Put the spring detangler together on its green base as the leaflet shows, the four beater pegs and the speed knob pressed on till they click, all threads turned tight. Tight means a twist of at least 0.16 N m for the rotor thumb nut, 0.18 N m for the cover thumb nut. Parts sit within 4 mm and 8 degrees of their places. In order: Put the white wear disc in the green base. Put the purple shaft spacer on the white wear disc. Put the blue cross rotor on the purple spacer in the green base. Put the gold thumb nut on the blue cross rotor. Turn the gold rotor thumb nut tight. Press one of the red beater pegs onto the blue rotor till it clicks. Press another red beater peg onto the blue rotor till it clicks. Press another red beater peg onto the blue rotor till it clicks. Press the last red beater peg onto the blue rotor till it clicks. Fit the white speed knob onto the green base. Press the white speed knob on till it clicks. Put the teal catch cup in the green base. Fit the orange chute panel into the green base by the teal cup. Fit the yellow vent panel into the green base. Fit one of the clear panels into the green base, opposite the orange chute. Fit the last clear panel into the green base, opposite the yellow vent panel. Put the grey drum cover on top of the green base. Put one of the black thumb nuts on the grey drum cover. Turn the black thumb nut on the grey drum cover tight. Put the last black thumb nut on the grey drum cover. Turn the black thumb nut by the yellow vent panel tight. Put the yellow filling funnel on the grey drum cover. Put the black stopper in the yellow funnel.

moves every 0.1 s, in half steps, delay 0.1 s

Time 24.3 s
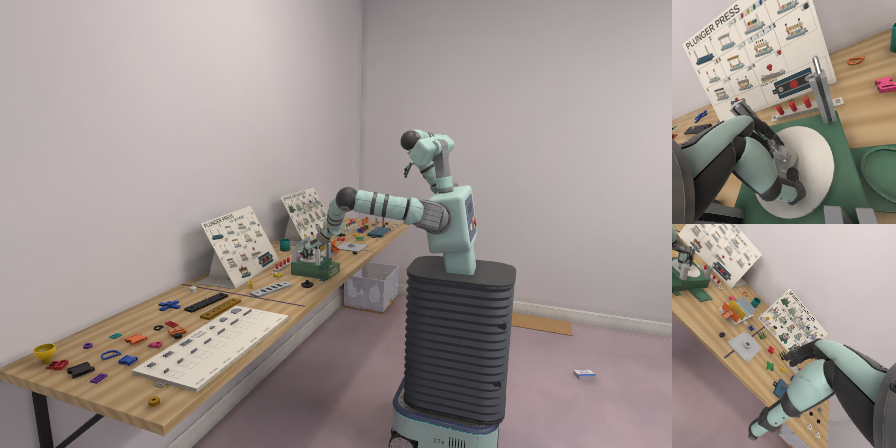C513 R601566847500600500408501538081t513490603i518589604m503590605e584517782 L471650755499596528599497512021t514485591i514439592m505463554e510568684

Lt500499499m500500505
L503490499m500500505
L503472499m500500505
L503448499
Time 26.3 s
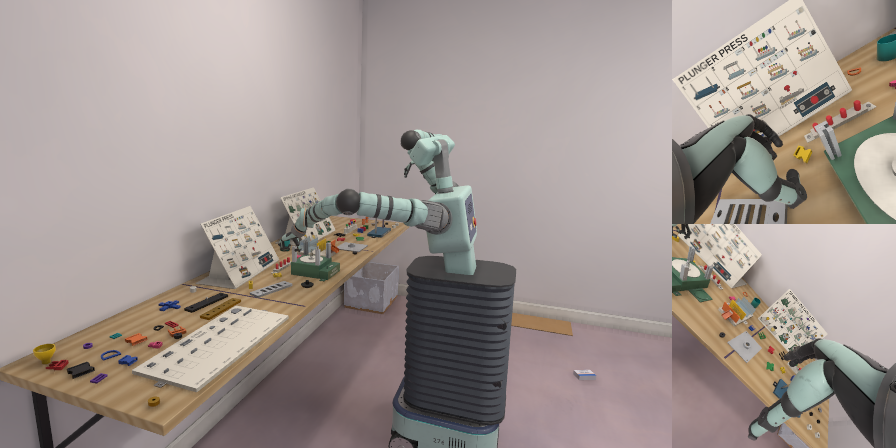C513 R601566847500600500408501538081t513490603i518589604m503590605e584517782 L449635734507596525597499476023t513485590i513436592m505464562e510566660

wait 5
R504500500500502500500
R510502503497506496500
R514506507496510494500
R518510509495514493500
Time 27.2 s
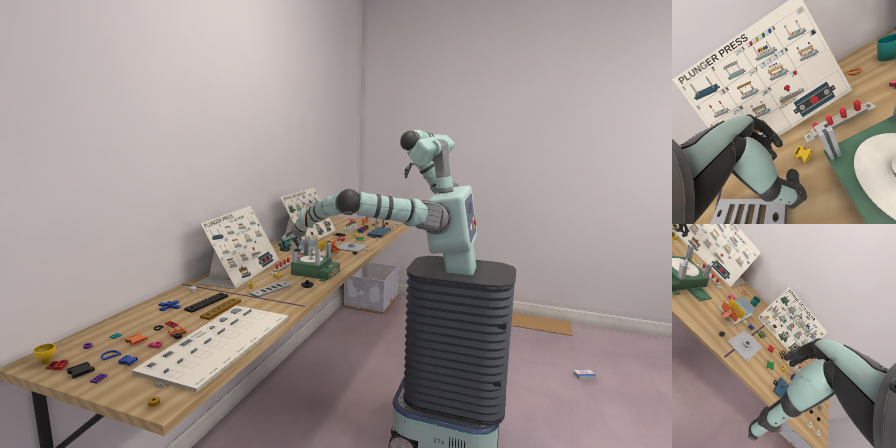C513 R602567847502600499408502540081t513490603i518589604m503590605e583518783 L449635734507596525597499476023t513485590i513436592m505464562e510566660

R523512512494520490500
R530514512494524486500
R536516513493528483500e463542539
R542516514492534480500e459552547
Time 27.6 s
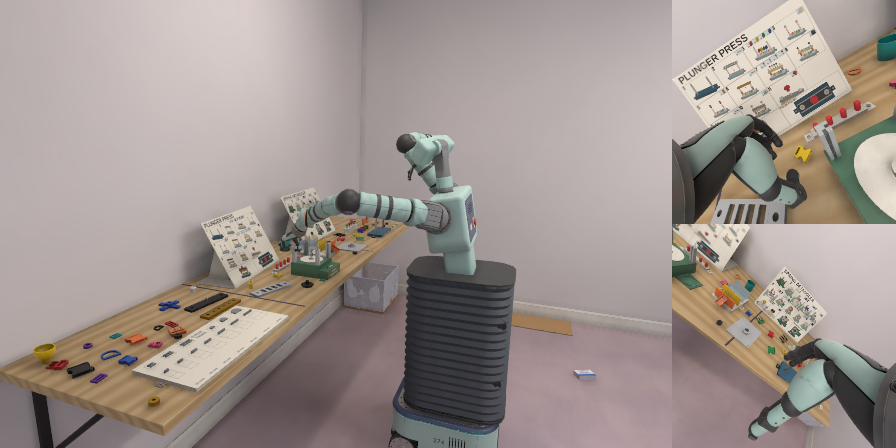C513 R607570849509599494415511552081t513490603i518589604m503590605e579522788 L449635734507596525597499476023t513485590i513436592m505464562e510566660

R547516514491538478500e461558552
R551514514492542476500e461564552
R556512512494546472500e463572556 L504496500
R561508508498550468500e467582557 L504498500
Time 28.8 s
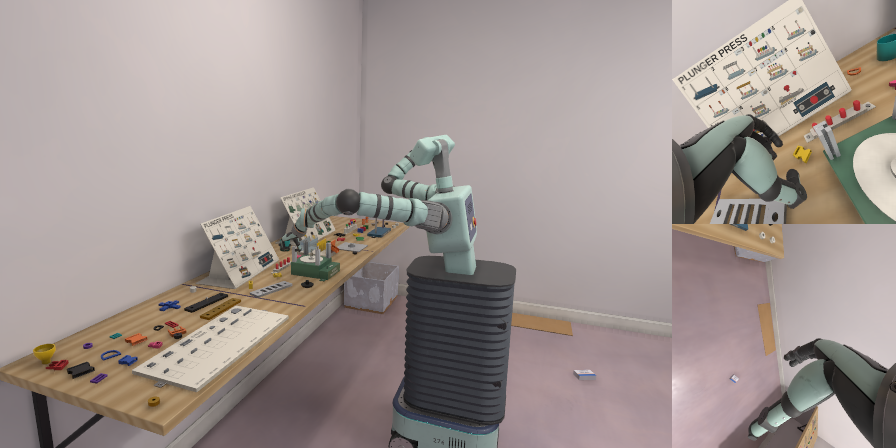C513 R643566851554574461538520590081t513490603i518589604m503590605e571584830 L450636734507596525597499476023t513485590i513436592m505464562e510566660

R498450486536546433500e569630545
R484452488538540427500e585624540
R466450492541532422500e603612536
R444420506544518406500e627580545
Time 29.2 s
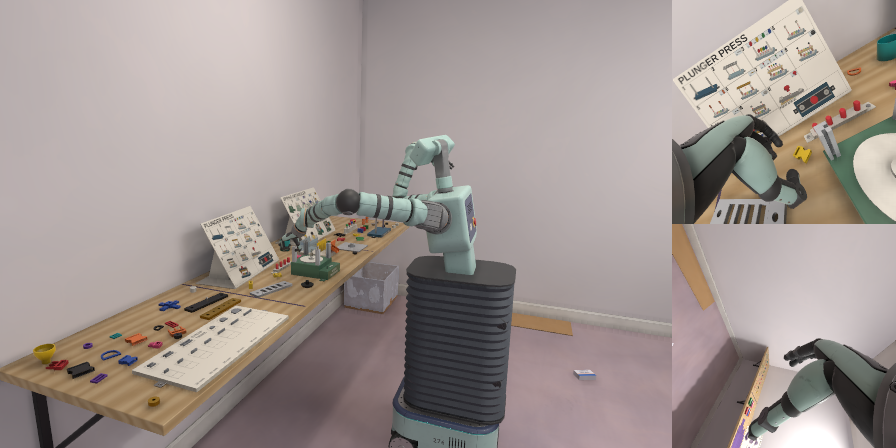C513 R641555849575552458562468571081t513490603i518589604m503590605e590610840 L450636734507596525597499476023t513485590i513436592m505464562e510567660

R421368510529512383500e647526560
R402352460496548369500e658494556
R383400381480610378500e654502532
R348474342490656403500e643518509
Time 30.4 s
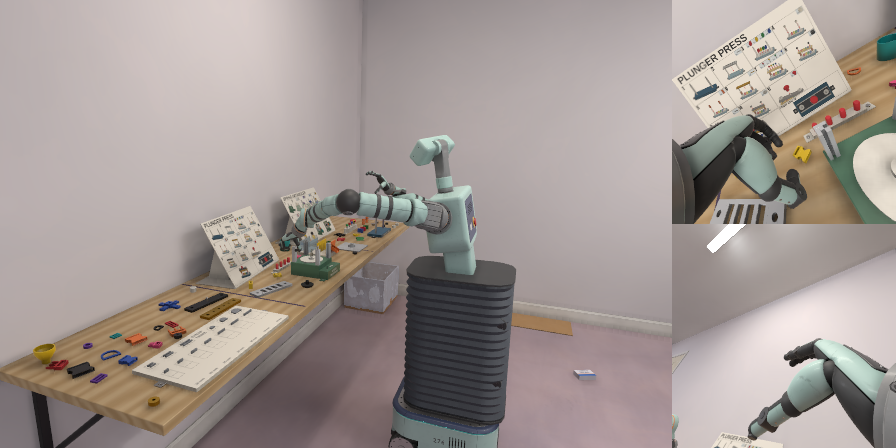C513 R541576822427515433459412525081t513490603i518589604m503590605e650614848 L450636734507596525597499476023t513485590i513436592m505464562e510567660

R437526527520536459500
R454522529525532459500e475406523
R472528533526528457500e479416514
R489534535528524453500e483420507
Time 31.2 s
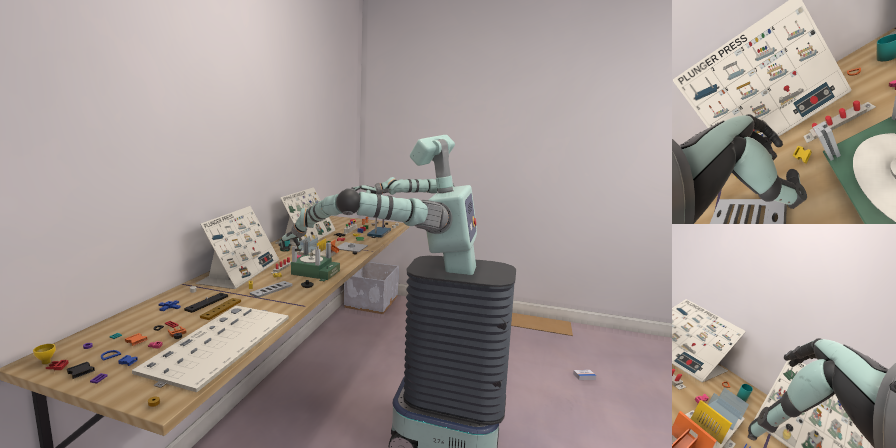C513 R527598841443580484419447526081t513490603i518589604m503590605e644575854 L450636734507596525597499476023t513485590i513436592m505464562e510567660

R549522531517506457500
R554516527514504458500
R554510522511502461500
R554506518508500466500
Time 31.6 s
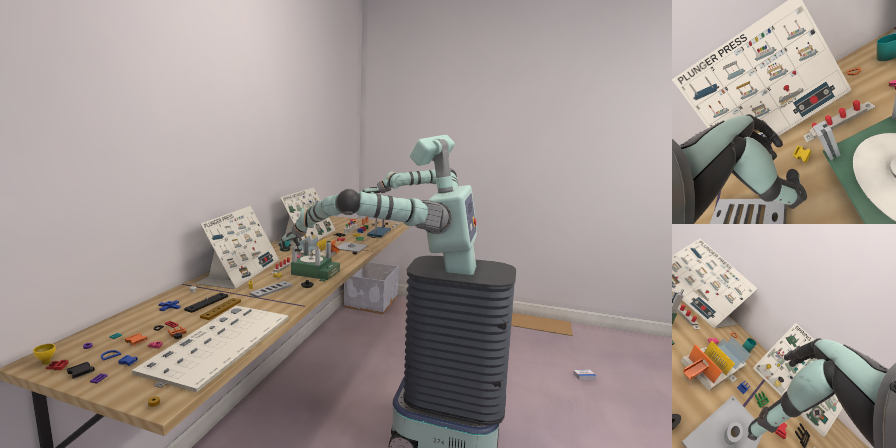C513 R538604848471596497407472525081t513490603i518589604m503590605e647564851 L450636734507596525597499476023t513485590i513436592m505464562e510567660

R552502512505500471500
R547500508504498475500
R540498504501498480500
R534496503499498484500
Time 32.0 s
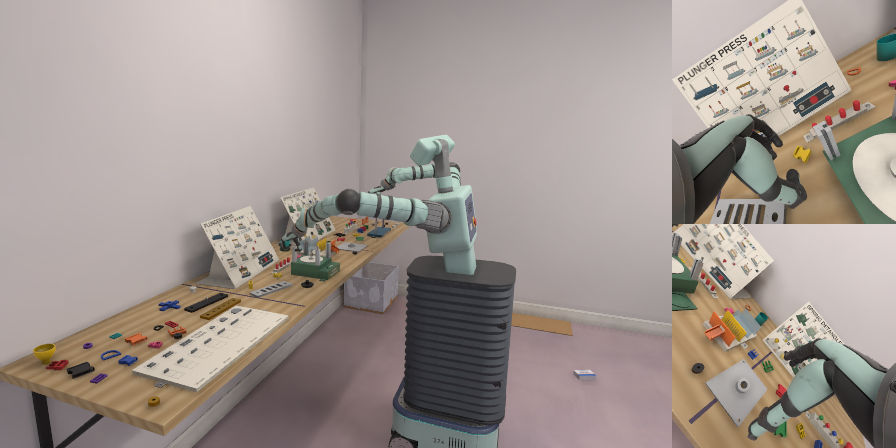C513 R548606851489599500403489524081t513490603i518589604m503590605e650559849 L450636734507596525597499476023t513485590i513436592m505464562e510567660

R528496503500498487500e503500499
R520496501500498491500e501508503
R512496499
R507498499499500497500
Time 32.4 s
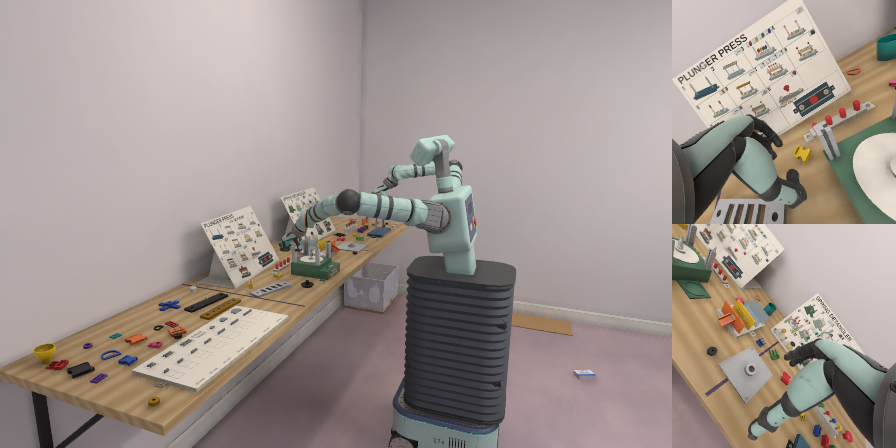C513 R554606852499600500402499522081t513490603i518589604m503590605e651556847 L450636734507596525597499476023t513485590i513436592m505464562e510567660

R504496497501500498500
hold
hold
hold
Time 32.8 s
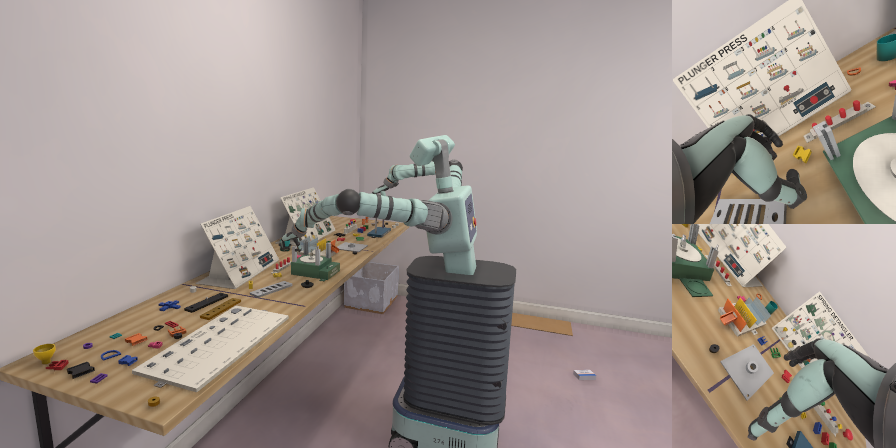C513 R555606852500600500402500522081t513490603i518589604m503590605e652556847 L450636734507596525597499476023t513485590i513436592m505464562e510567660

hold
R504496497
R504494497
R504494497
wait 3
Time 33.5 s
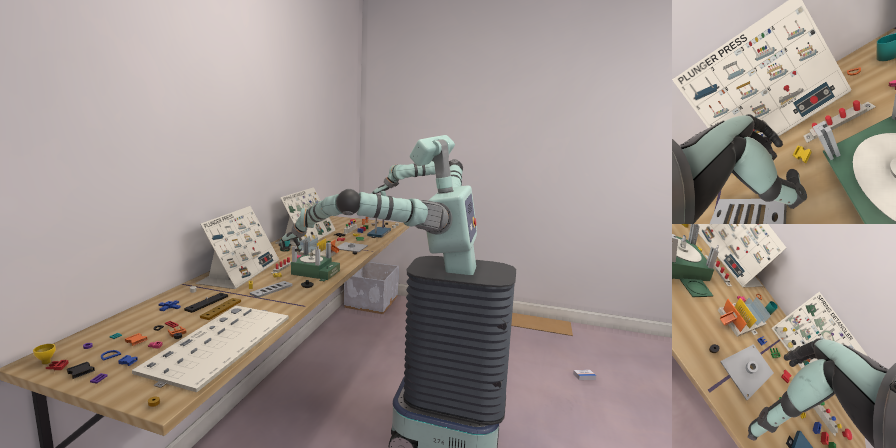C513 R555605852500600500402500522081t513490603i518589604m503590605e652555847 L450636734507596525597499476023t513485590i513436592m505464562e510567660

B501502500
B502507500
B504513500
B506518500
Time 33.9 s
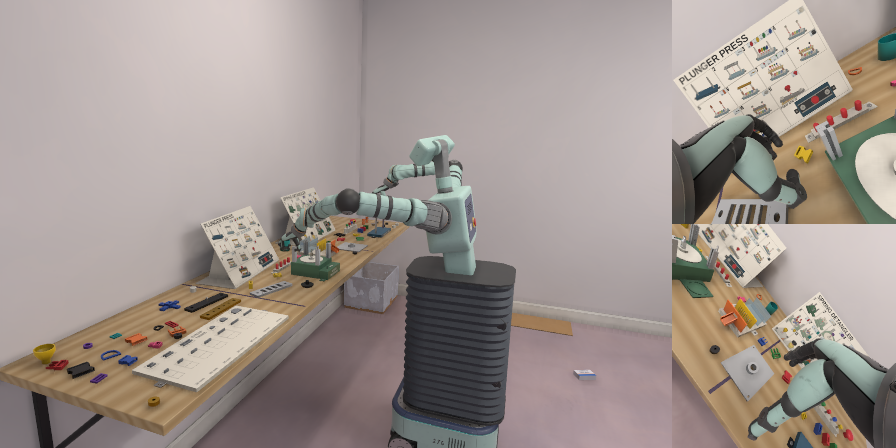C513 R553605850500600500402500522081t513490603i518589604m503590605e650556844 L448635732507597525597499476023t513485590i513436592m505464562e508567658

B508523500
B509529500
B511534500
B513538500
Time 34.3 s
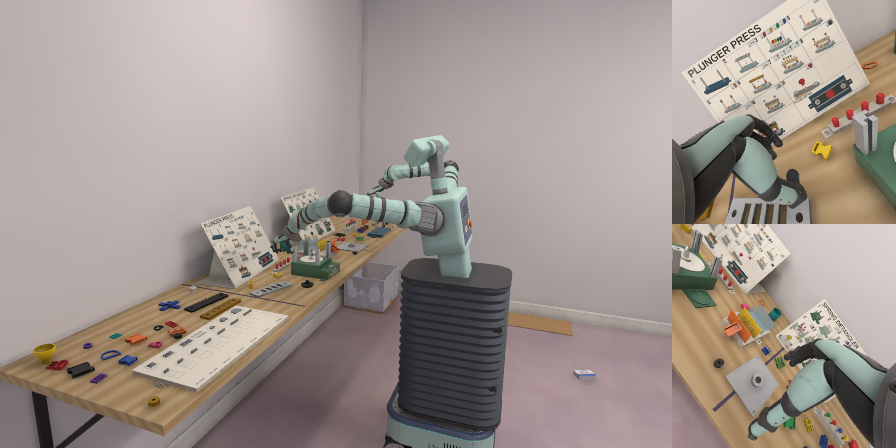C513 R546605842500600500402500522081t513490603i518589604m503590605e644556838 L441636724507597525597499476023t513485590i513436592m505464562e503567651

B514543500
B515547501
B516551501
B518555500
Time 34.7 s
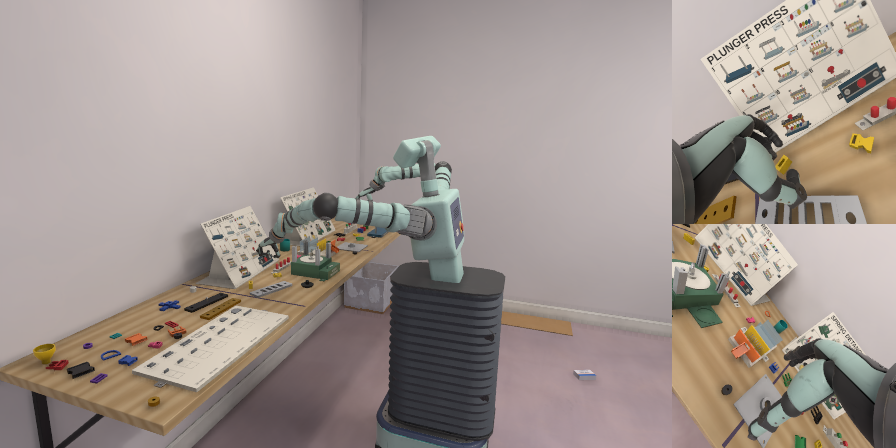C513 R533605826500600500402500522081t513490603i518589604m503590605e631556823 L428636708507597525597499476023t513485590i513436592m505464562e490567636

B519558500
B520561500
B520563500
B521565500
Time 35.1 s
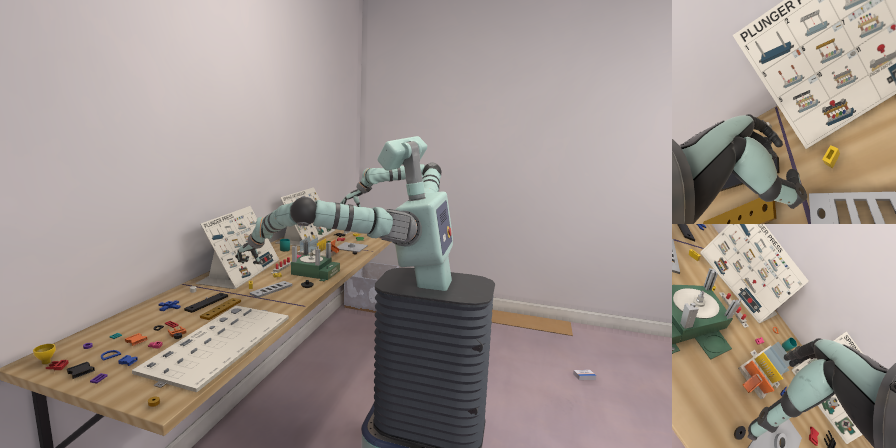C513 R515605805500600500402500522081t513490603i518589604m503590605e614556803 L410636687507597525597499476023t513485590i513436592m505464562e473567616

B522567501
B522569501
B522570500
B523570500
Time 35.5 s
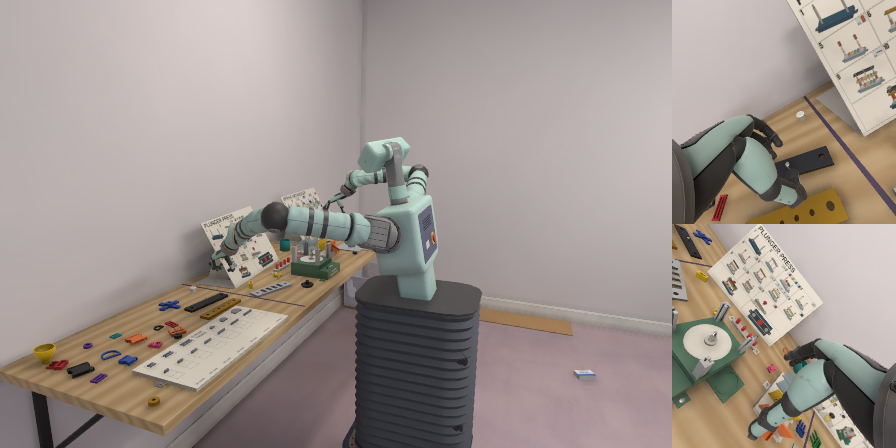C513 R495605781500600500402500522081t513490603i518589604m503590605e594556779 L390636663507597525597499476023t513485590i513436592m505464562e453567592

B523569500
B522569500
B522568501
B522567501
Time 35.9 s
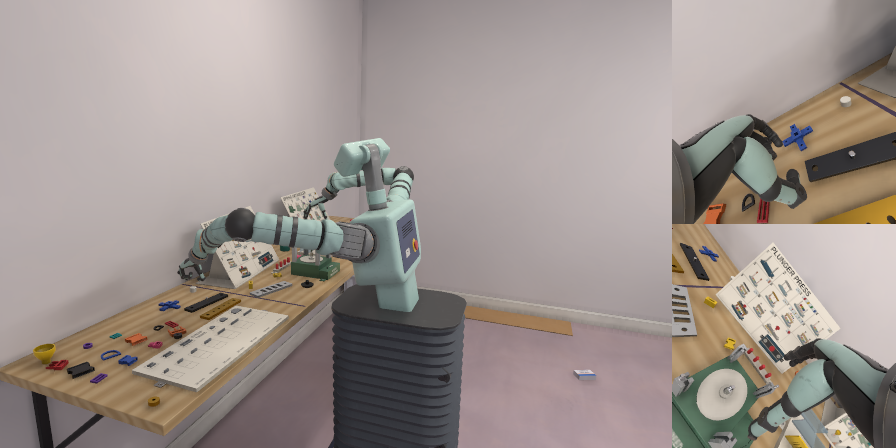C513 R474605757500600500402500522081t513490603i518589604m503590605e573555754 L369636638507596525597499476023t513485590i513436592m505464562e432567567

B521565500
B520563500
B520560500
B519557500
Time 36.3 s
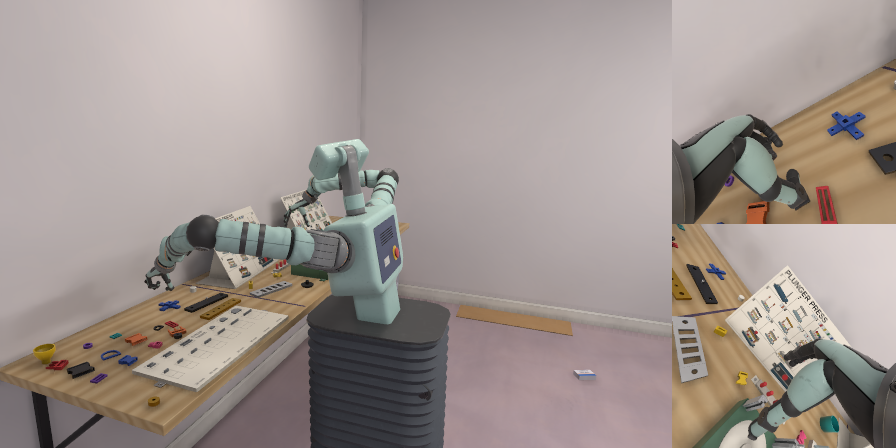C513 R454605733500600500402500522081t513490603i518589604m503590605e554555731 L349636615507596525597499476023t513485590i513436592m505464562e413567544

B517554500
B516551501
B515546501
B514542500
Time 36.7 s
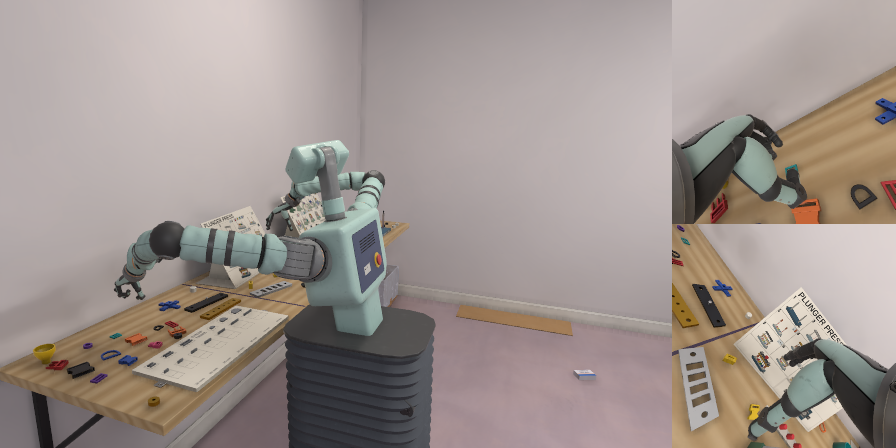C513 R438605715500600500402500522081t513490603i518589604m503590605e537555712 L334636596507596525597499476023t513485590i513436592m505464562e397567525

B512537500
B511533500
B509527500
B507522500
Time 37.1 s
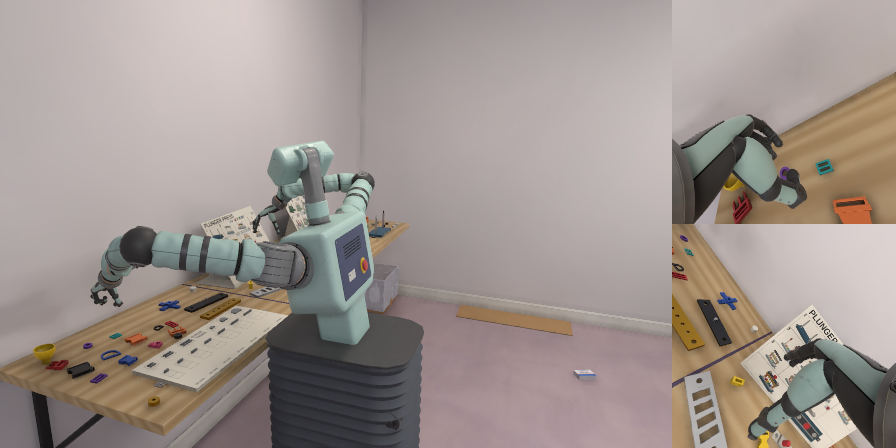C513 R427605702500600500402500522081t513490603i518589604m503590605e526555698 L323636583507596525597499476023t513485590i513436592m505464562e385567511

B505517500
B504512500
B502506500
hold
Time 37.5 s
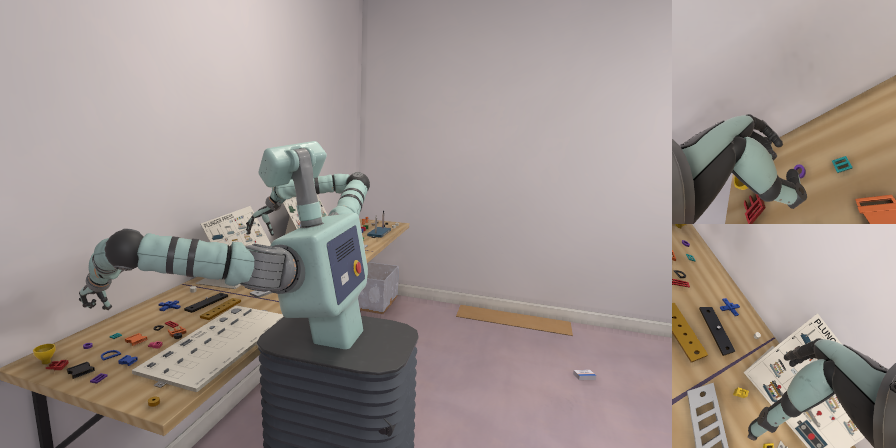C513 R423605696500600500402500522081t513490603i518589604m503590605e520555692 L318636577507596526597499476023t513485590i513436592m505464562e380567504

hold
hold
hold
hold
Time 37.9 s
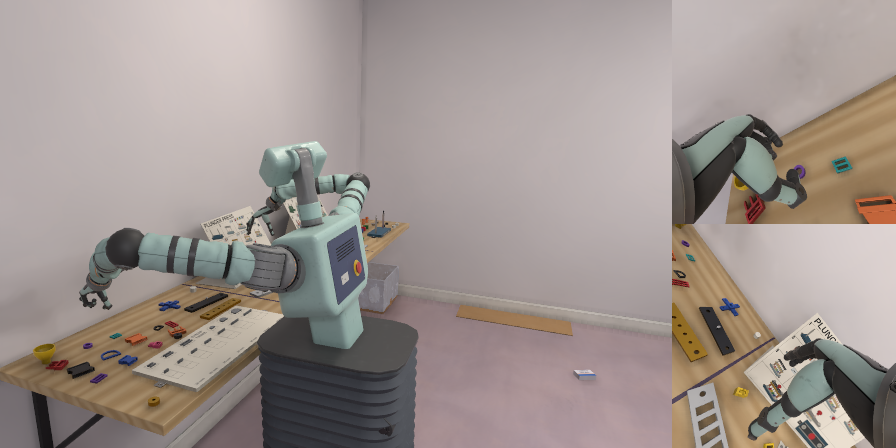C513 R423605697500600500402500522081t513490603i518589604m503590605e520555692 L319635578507597525597499476023t513485590i513436592m505464562e380567504

L485502495500508500500
L471508495500514500500
L460524496501520503500
L456542494501522503500
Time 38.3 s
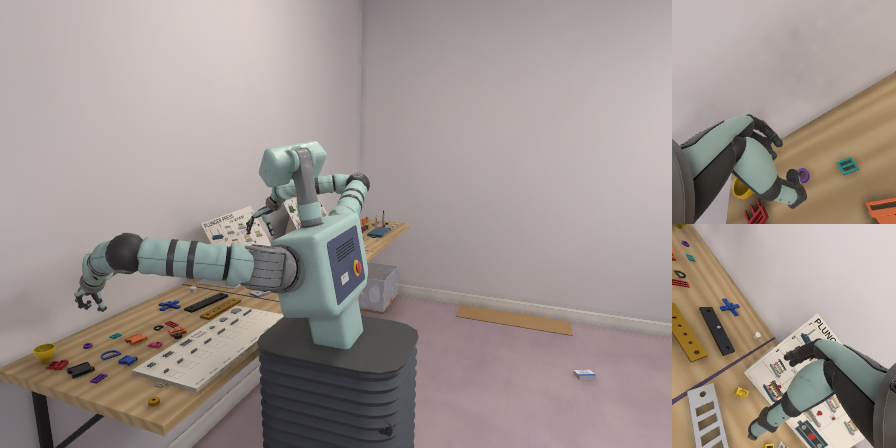C513 R423605697500600500402500522081t513490603i518589604m503590605e520556692 L314637577509597524595499469023t513485590i513436592m505464562e379570505

L470554494501514503500
L487558496501506503500
L496546498
L501532498
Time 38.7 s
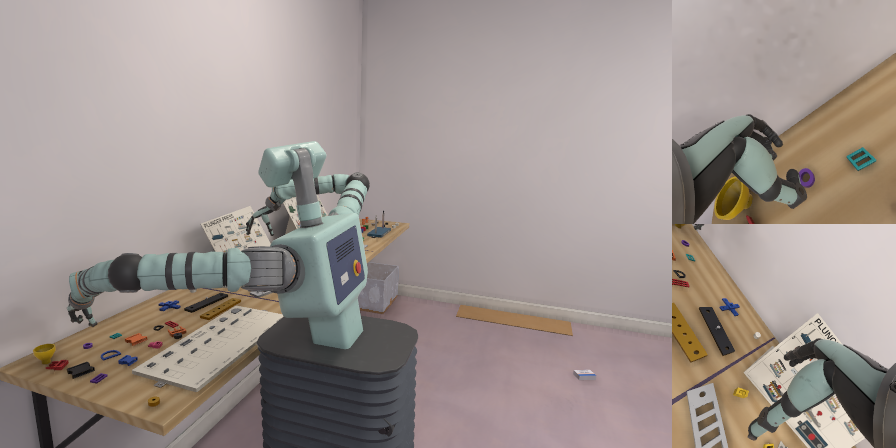C513 R423605697500600500402500522081t513490603i518589604m503590605e520555692 L308649577510597524592500460023t513485590i513436592m505464562e377582509

L504514497500500500500
hold
L503498499
hold
hold
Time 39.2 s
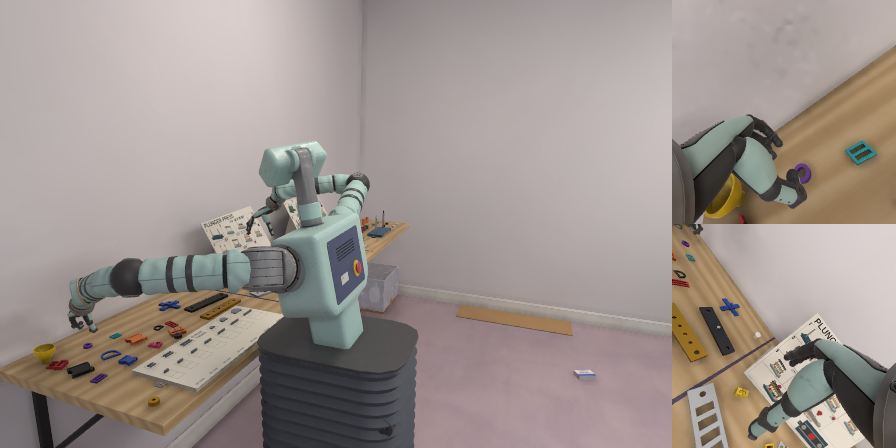C513 R423605697500600500402500522081t513490603i518589604m503590605e520555692 L308653577510597524592500460023t513485590i513436592m505464562e377586510

L504504497500494500500
L504514497500486500500
L503522499500478500500
L503528499499472502500e498490530
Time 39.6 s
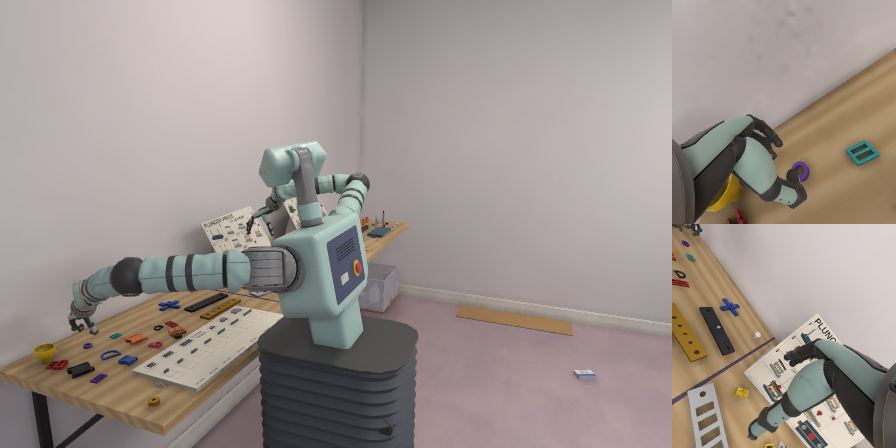C513 R423605697500600500402500522081t513490603i518589604m503590605e520555692 L308656577509597524594500467023t513485590i513436592m505464562e377586511

L504534497501474503500e497496532
L504536497502480501500e499510529
L504532497500486500500
L503526499
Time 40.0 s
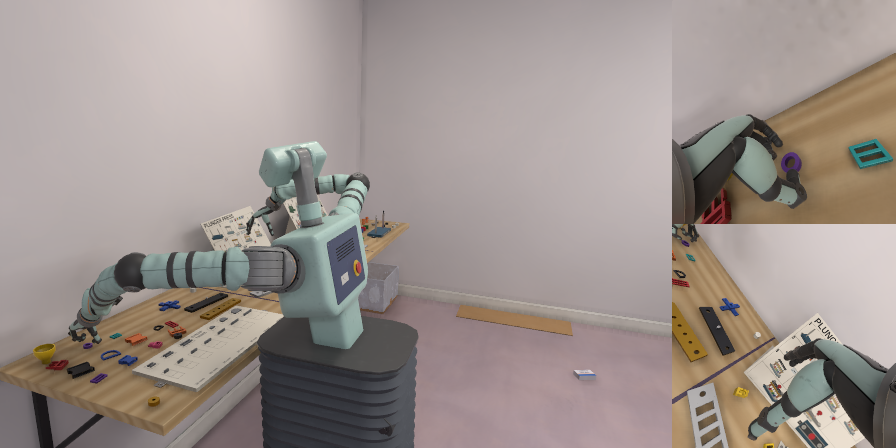C513 R423605697500600500402500522081t513490603i518589604m503590605e520555692 L308664577504596526599500484023t513485590i513436592m505464562e377585516

L504514497
hold
L504498497
hold
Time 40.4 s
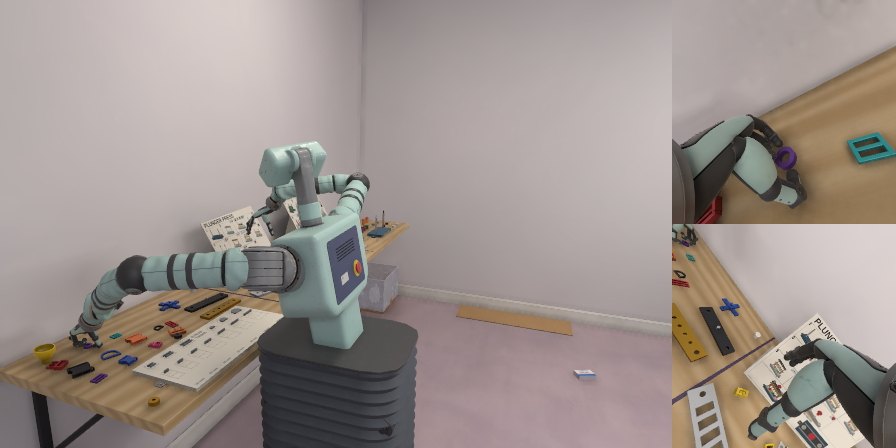C513 R423605697500600500402500522081t513490603i518589604m503590605e520555692 L308666577503597526599500485023t513485590i514436591m505464562e377587518

Lt500498500i500503500
Lt500495500i500505500
hold
Li501505500
Li501505500
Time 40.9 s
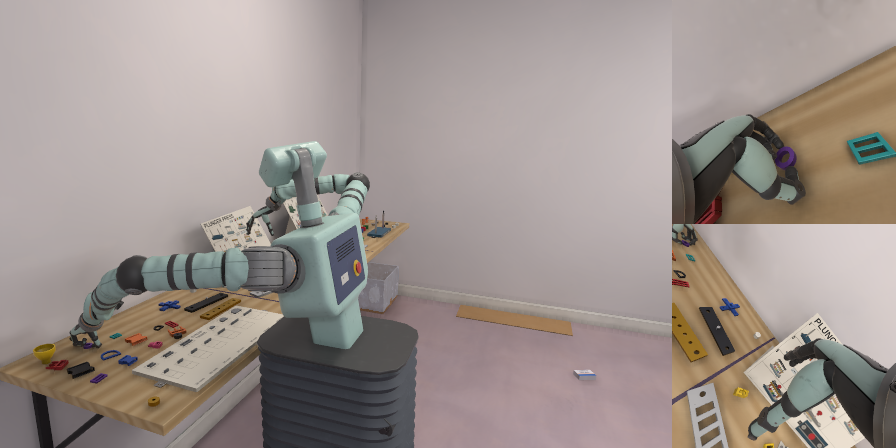C513 R423605697500600500402500522081t513490603i518589604m503590605e520555692 L308667577504597526599500485017t514481590i514441591m505464562e377587518

Lt501498500i501505500
Lt500497500i500505500
Lt500501500i500501500
Lt500498499i500503498m500500499
Lt500495498i501505497m500500497
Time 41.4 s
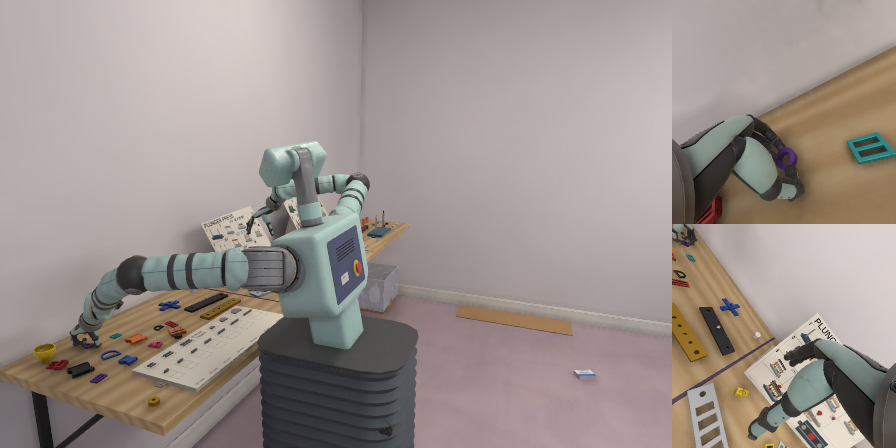C513 R423605697500600500402500522081t513490603i518589604m503590605e520555692 L308666577504597526599500485014t514480590i514445592m505464562e377587518

Lt500494498
Lt500493498i501507498m500500497
Lt500495499i501506498m500500497
Lt500498499i500505499
